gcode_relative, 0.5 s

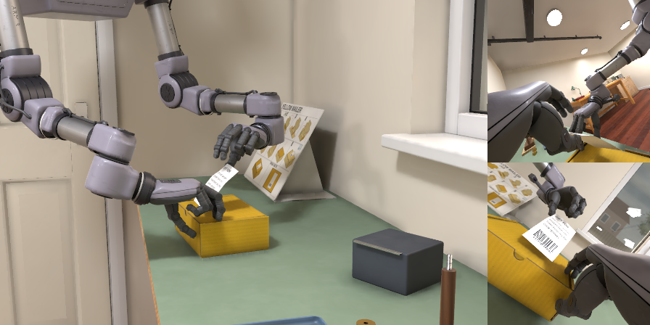R 467 -55 870, 28 44 -85, 45 73 52, 47, tips 15 16 124, 23 77 125, 5 78 125, -11 40 66, -27 38 59. L 425 62 979, 5 -75 -66, -29 62 -73, 41, tips 15 -19 124, 23 -75 126, 5 -75 125, -11 -40 66, -27 -38 60. Base. Camera 1241 -899 1180, -61 78 -16, 79 62 -1

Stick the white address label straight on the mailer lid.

T1 G91 G1 X0.0 Y0.0 Z0.0 A0.0 B0.0 C0.0 S45.8
T1 M100 (middle) 0.0 -1.1 1.0
T2 G91 G1 X-0.3 Y-0.8 Z-2.3 A-1.0 B-0.4 C0.0 S41.0
